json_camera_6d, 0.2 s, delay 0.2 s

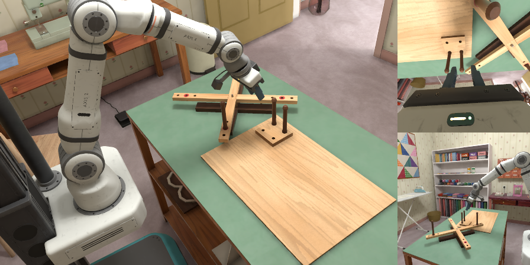R 186 -127 1153, 47 49 73, -53 -50 68, 34. Base. Camera 873, -14 -74 -65
{"arm": {"position": [0.186, -0.127, 1.153], "rotation": [-0.704, 0.710, -0.024, -0.530, -0.503, 0.683], "gripper": 0.034}, "base": [0.000, 0.000, 0.000]}

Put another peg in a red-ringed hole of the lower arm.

{"arm": {"position": [0.235, -0.116, 1.188], "rotation": [-0.759, 0.648, 0.066, -0.416, -0.561, 0.716], "gripper": 0.034}, "base": [0.000, 0.000, 0.000]}
